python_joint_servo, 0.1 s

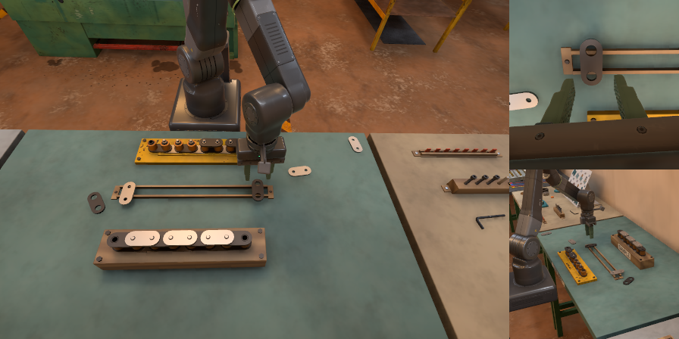R joints -34 30 98 0 52 29, 451 182 85, 0 -1 -100, 9 -100 1, 45. Torso joints 441. Base. Camera 837 140 626, -60 5 -80, 2 100 5
arm.servo_j([-0.589, 0.526, 1.705, -0.006, 0.914, 0.499])
arm.gripper.move(0.045)
torso.move(0.441)
base.move(0.000, 0.000, 0.000)

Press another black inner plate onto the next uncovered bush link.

arm.servo_j([-0.587, 0.561, 1.697, 0.004, 0.884, 0.560])
